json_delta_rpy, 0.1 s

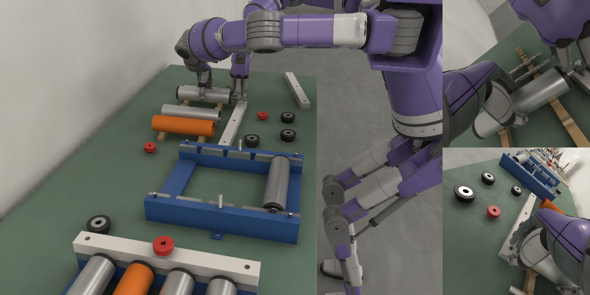R 476 -18 846, 0 0 -100, -4 100 0, 18, tips 15 30 124, 24 64 125, 7 63 125, -10 40 66. L 606 -5 845, -1 0 -100, 1 100 0, 42, tips 15 -17 124, 21 -73 125, 4 -73 125, -12 -74 121. Base. Camera 299 1169 1345, 18 -84 -51, -98 -21 1

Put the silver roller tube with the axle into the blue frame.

{"right": {"position": {"x": 1.7, "y": 0.0, "z": -0.1}, "grip": 0.20}, "left": {"grip": 0.28}}
